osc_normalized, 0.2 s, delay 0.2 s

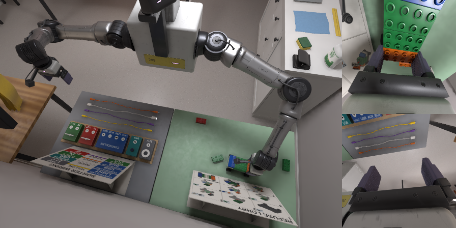R 316 -448 434, 0 0 -100, 0 -100 0, 94. L 445 543 71, 0 0 -100, -100 8 0, 62. Camera 689 230 1110, -40 -16 -90, -23 97 -7

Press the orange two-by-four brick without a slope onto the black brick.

[0.000, 0.000, 0.000, 0.000, 0.000, 0.000, -1.00, 0.008, 0.007, 0.028, 0.000, 0.000, 0.000, -0.76]
